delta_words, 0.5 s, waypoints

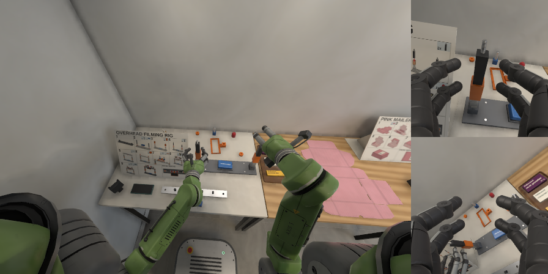R 225 413 336, 7 50 86, 75 55 -37, 45, tips 19 -31 147, 18 30 146, -18 30 146, -18 -30 146. L -48 627 416, 4 30 95, 99 -10 -1, 50, tips 19 33 147, 18 -33 147, -18 -33 147, -18 33 146. Base. Camera 1668, 0 77 64, 100 0 0

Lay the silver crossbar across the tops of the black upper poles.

R away 1 tipaway 0 close 1t500500500i500500500m500500500r500500500 L left 5 down 51 near 35 tipnear 21 ccw 14 tipright 20 open 3t500501500i500498500m500498500r500502500 B500500500
